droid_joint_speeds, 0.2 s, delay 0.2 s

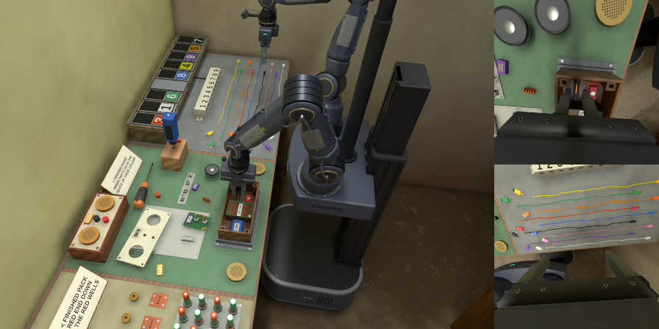R joints 21 -8 17 106 -18 81 -1, 323 -307 1092, 0 0 -100, 0 -100 0, 110. L joints 5 18 1 130 -35 36 -64, 331 239 872, 0 -1 -100, -100 -2 0, 22. Torso joints 495. Base. Camera 177 1069 1890, 10 -68 -72, -99 -17 2

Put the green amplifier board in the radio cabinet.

[0.00, 0.00, 0.00, 0.00, 0.00, 0.00, 0.00, 0.00, 0.01, -0.11, -0.04, -0.20, 0.15, 0.24, 0.17, 0.80, 0.000, 0.000, 0.000, 0.00]
